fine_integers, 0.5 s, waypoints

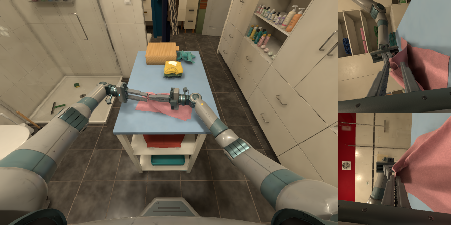R 701 106 97, 17 98 -7, -10 -5 -99, 3. L 711 143 88, -14 -98 -14, 2 14 -99, 33. Base. Head 0 50. Camera 134 1 638, 64 0 -77, 0 -100 0
70090,10637,9677,-16265,2182,-657,298,71143,14333,8843,-1639,-22983,20002,3284,0,0,0,-3,8717

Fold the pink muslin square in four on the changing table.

70092,10640,9684,-16254,2182,-656,412,71113,14222,9410,-1635,-22950,20011,1184,12,-1,2,-21,8712
